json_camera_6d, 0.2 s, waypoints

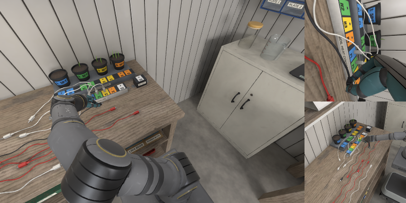R -269 13 658, 49 29 83, -55 -63 55, 1, tips 10 29 105, 14 48 106, 6 37 55. Base. Head -30 49. Camera 570, 0 -66 -75
{"arm": {"position": [-0.269, 0.013, 0.658], "rotation": [-0.676, 0.723, 0.146, -0.554, -0.628, 0.546], "gripper": 0.001, "thumb": [0.010, 0.029, 0.105], "index": [0.014, 0.048, 0.106], "middle": [0.006, 0.037, 0.055]}, "base": [0.000, 0.000, 0.000], "head": [-0.532, 0.849]}

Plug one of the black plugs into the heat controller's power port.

{"arm": {"position": [-0.228, -0.032, 0.639], "rotation": [-0.786, 0.613, -0.074, -0.545, -0.634, 0.549], "gripper": 0.000, "thumb": [0.014, 0.047, 0.099], "index": [0.017, 0.030, 0.099], "middle": [0.006, 0.037, 0.053]}, "base": [0.000, 0.000, 0.000], "head": [-0.531, 0.849]}
